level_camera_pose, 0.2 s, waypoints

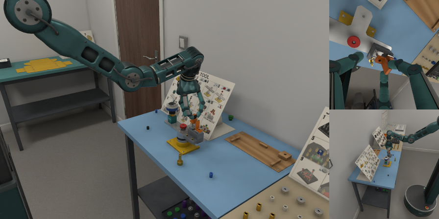R 111 485 946, 19 95 -26, 51 -33 -79, 44, tips 0 -56 152, 15 9 153, -14 8 154. Base. Camera 1529, -1 44 90, 100 2 0
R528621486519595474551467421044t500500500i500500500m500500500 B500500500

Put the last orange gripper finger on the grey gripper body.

R528623487517595473552468421029t500500499i491495496m511494495
